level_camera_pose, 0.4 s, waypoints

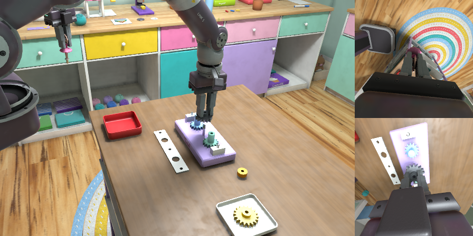R 94 473 776, 0 100 0, 93 0 37, 20. L -390 382 1065, 1 100 0, 61 0 79, 14. Base. Camera 594, 1 54 84, 100 -3 0
R523618444500600500593500537020 L403595516501600500561500579014 B500500500

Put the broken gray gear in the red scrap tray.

R486614454499600499593501537000 L403595516501600500561500579009
